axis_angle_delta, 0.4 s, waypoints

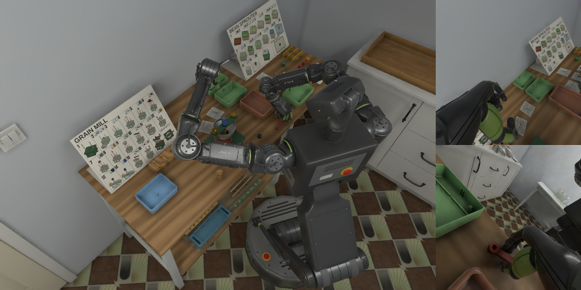R 408 -29 15, 0 0 -100, -68 -73 0, 23, tips 15 27 125, 24 64 126, 6 64 126, -10 40 66, -21 39 59. L 444 315 319, 4 -26 -96, -99 -17 1, 23, tips 16 -21 107, 17 -73 107, 7 -43 74, -10 -40 66, -21 -39 60. Base. Camera -540 589 1287, 56 -16 -81, -29 -96 -1

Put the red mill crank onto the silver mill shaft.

right position: 0.0 0.0 -0.2; rotation: -0.21 0.98 0.00 0.1; gripper: 0.0; thumb: 0.0 0.5 0.0; index: 0.0 -0.8 -0.1; middle: 0.0 -0.9 0.0; ring: 0.0 0.0 0.0; little: 0.0 0.0 0.0
left position: 0.0 0.0 0.0; gripper: 2.3; thumb: 0.0 0.1 0.0; index: 0.0 0.0 0.0; middle: 0.0 0.0 0.0; ring: 0.0 0.0 0.0; little: 0.0 0.0 0.0
base: 0.0 0.0 0.0
